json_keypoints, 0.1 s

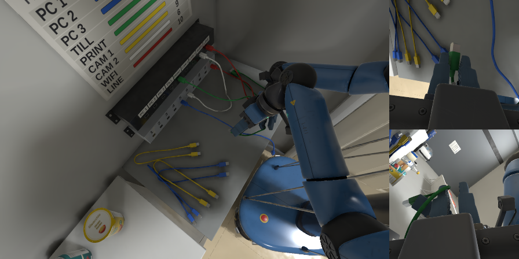R 320 -38 929, -23 97 -3, -88 -20 43, 16. L 386 28 935, 35 41 -84, -24 -83 -50, 16. Base. Camera 308 269 1464, 34 -29 -90, -81 -57 -13
{"right": {"points": [347.9, -154.6, 931.9, 335.9, -34.4, 921.0, 304.2, -41.5, 936.4]}, "left": {"points": [343.8, -21.3, 1035.7, 381.6, 12.9, 925.5, 390.4, 43.0, 943.9]}, "base": [0.0, 0.0, 0.000]}

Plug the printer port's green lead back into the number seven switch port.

{"right": {"points": [349.6, -169.9, 948.4, 340.0, -51.1, 926.2, 305.5, -58.2, 931.7]}, "left": {"points": [344.2, -20.6, 1035.5, 384.0, 19.9, 929.2, 389.2, 37.7, 940.2]}, "base": [-0.1, 0.0, 0.000]}
